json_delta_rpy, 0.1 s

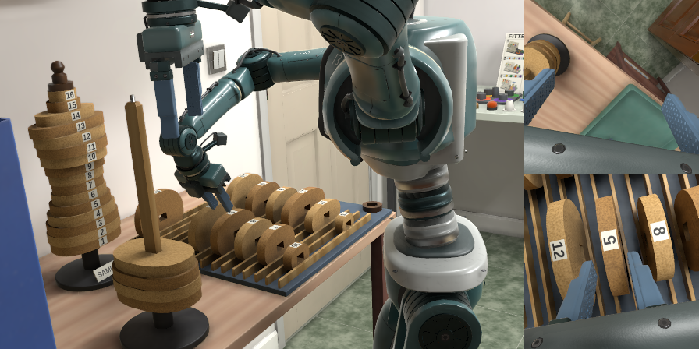R 416 -199 145, -24 -47 -85, -90 45 0, 33. L 316 327 468, 0 0 -100, 0 100 0, 110. Base. Camera 64 1143 654, 18 -94 -31, -98 -16 -8

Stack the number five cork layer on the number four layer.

{"right": {"position": {"x": -0.1, "y": -0.4, "z": -2.3}}}
